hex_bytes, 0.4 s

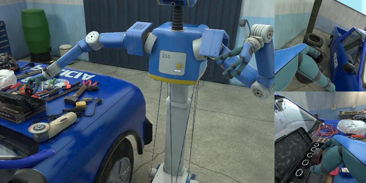R -707 746 1509, -30 68 -67, -91 0 41, 34, tips 15 12 124, 15 79 125, 6 45 63. L 330 366 951, -86 51 7, -3 -19 98, 96, tips 15 12 123, 21 -106 124, 4 -106 125. Base. Camera 924, 0 45 89, 100 1 0

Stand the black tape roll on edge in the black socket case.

71A80493E800800800CC07EF7FF801800800800800800800800800800800800800000800800800800800800800800800800800800
